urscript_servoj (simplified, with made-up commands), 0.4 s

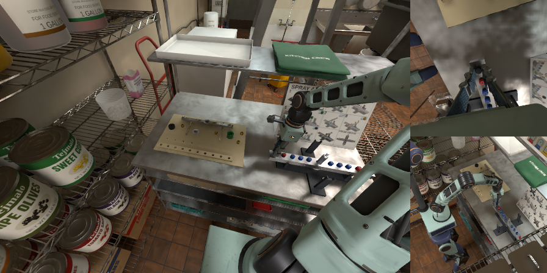R joints 42 35 41 109 -31 47 -74, 487 -73 101, 0 0 -100, 100 1 0, 18. Torso joints 424. Base. Camera -5 154 678, 65 16 -75, 24 -97 0
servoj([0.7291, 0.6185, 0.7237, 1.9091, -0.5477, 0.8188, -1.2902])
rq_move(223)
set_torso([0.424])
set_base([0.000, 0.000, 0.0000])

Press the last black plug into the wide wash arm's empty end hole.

servoj([0.7128, 0.6424, 0.7038, 1.9123, -0.5682, 0.7951, -1.2757])
rq_move(255)
